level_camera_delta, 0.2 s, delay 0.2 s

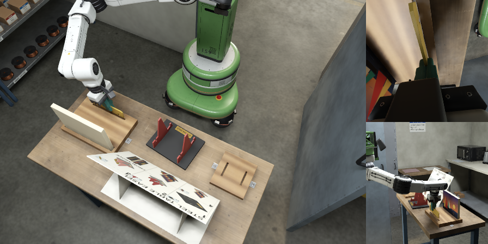R -322 1010 661, 15 99 -8, 48 0 88, 5. Base. Camera 1090, -1 87 50, 100 1 0

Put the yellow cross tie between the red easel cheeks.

R549445459500505500496 B500500500
